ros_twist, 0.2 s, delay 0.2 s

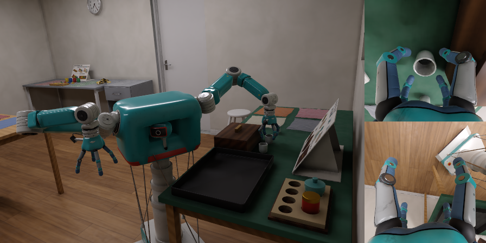R 306 -374 179, 0 0 -100, 0 100 0, 126, tips 0 -73 123, 72 0 123, 0 72 123, -72 0 123. L 208 601 47, 1 -1 -100, -21 -98 0, 76, tips 0 44 123, 44 0 123, 0 -45 123, -44 0 123. Base. Camera 1348 -487 635, -86 41 -29, 45 89 -8

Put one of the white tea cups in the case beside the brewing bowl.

right_twist: {linear: {x: 0.000, y: 0.000, z: 0.000}, angular: {x: 0.00, y: 0.00, z: 0.00}}
right_gripper: {position: 0.126}
right_thumb: {thumb_x: 0.000, thumb_y: 0.000, thumb_z: 0.000}
right_index: {index_x: 0.000, index_y: 0.000, index_z: 0.000}
right_middle: {middle_x: 0.000, middle_y: 0.000, middle_z: 0.000}
right_ring: {ring_x: 0.000, ring_y: 0.000, ring_z: 0.000}
left_twist: {linear: {x: 0.000, y: 0.000, z: 0.000}, angular: {x: 0.00, y: 0.00, z: 0.00}}
left_gripper: {position: 0.070}
left_thumb: {thumb_x: 0.000, thumb_y: -0.021, thumb_z: 0.000}
left_index: {index_x: -0.024, index_y: 0.000, index_z: 0.001}
left_middle: {middle_x: 0.000, middle_y: 0.019, middle_z: 0.001}
left_ring: {ring_x: 0.023, ring_y: 0.000, ring_z: 0.001}
cmd_vel: {linear: {x: 0.000, y: 0.000}, angular: {z: 0.00}}
